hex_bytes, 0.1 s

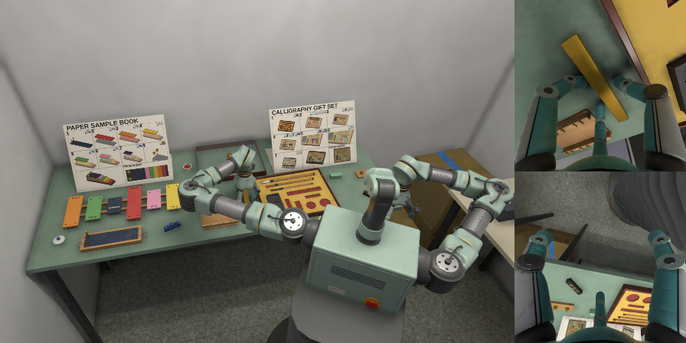R 524 1049 916, 0 100 0, -100 0 5, 142, tips 0 -82 147, 71 41 147, -71 41 147. L -38 1143 1080, 0 100 0, 99 0 15, 46, tips 0 31 147, 27 -15 147, -27 -16 147. Base. Camera 1159, 1 67 74, 100 -1 0

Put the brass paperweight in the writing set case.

800800800800800800000800800800800800800800800800800800800800800800D828007F1800800800800800800800800800800
